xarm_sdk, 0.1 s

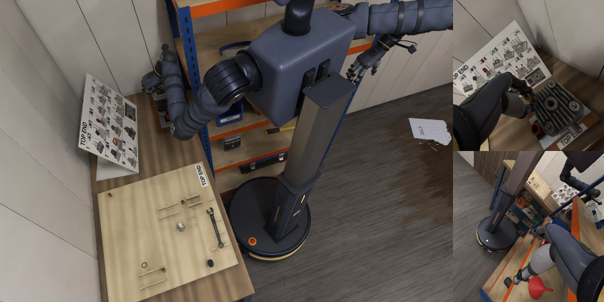R 17 -466 242, 0 0 -100, 13 99 0, 96, tips 15 -12 123, 21 106 124, 4 106 125, -13 107 122, -28 104 102. L 579 286 187, 9 -5 -99, -49 -87 0, 12, tips 15 -34 125, 24 -59 126, 6 -61 126, -10 -40 66, -22 -39 60. Base. Camera -428 561 1135, 46 -30 -83, -59 -81 -4
right.set_servo_cartesian([17.0, -466.3, 241.5, 179.8, -0.1, 172.4])
right.set_gripper_position(850)
right.move_thumb(15.0, -12.0, 123.1)
right.move_index(21.1, 105.7, 124.2)
right.move_middle(4.0, 106.2, 125.3)
right.move_ring(-12.5, 106.7, 121.6)
right.move_little(-28.1, 104.4, 102.2)
left.set_servo_cartesian([579.3, 286.2, 187.0, 180.0, -6.1, -29.6])
left.set_gripper_position(102)
left.move_thumb(15.0, -33.5, 124.6)
left.move_index(24.0, -59.4, 125.7)
left.move_middle(6.3, -60.6, 125.7)
left.move_ring(-9.9, -40.3, 65.6)
left.move_little(-21.6, -38.8, 59.6)
base.move(0.0, 0.0, 0.0)

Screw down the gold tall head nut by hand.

right.set_servo_cartesian([17.0, -466.0, 241.7, 179.8, -0.1, 172.4])
right.move_thumb(14.9, -11.9, 123.1)
right.move_index(21.1, 105.6, 124.3)
right.move_middle(3.9, 106.2, 125.3)
left.set_servo_cartesian([579.3, 286.4, 186.9, 179.9, -6.1, -29.6])
left.set_gripper_position(0)
left.move_thumb(15.1, -38.5, 124.6)
left.move_index(23.9, -53.6, 125.7)
left.move_middle(6.3, -57.1, 125.7)
left.move_ring(-10.0, -40.3, 65.4)
left.move_little(-21.2, -39.2, 59.3)
